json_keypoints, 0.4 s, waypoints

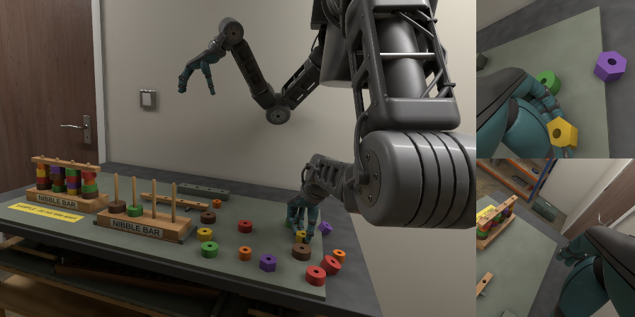R 483 -147 403, 0 0 -100, 100 0 0, 96, tips 15 -12 123, 21 106 124, 4 106 125, -13 107 122. L 73 17 34, -6 10 -99, -50 86 12, 35, tips 15 -20 124, 24 -70 126, 6 -70 125, -10 -40 66. Base. Camera 94 735 400, 24 -94 -23, -96 -26 7
{"right": {"points": [483.5, -147.5, 522.6, 425.5, -147.4, 402.6, 541.5, -147.4, 402.6], "thumb": [14.9, -12.0, 123.1], "index": [21.1, 105.6, 124.2], "middle": [3.9, 106.3, 125.3], "ring": [-12.6, 106.7, 121.6]}, "left": {"points": [80.3, 4.7, 153.0, 59.2, 40.5, 37.0, 86.8, -6.7, 30.5], "thumb": [15.1, -20.2, 124.3], "index": [23.8, -70.2, 125.6], "middle": [6.3, -70.4, 125.1], "ring": [-10.0, -40.1, 65.8]}, "base": [0.0, 0.0, 0.000]}

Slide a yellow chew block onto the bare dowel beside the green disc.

{"left": {"points": [99.4, 8.9, 188.9, 82.9, 36.6, 71.9, 101.2, 5.4, 67.6], "thumb": [16.4, -44.3, 119.1], "index": [22.6, -57.1, 122.6], "middle": [5.4, -59.9, 122.1], "ring": [-9.9, -40.2, 61.0]}, "base": [0.2, 0.0, 0.000]}
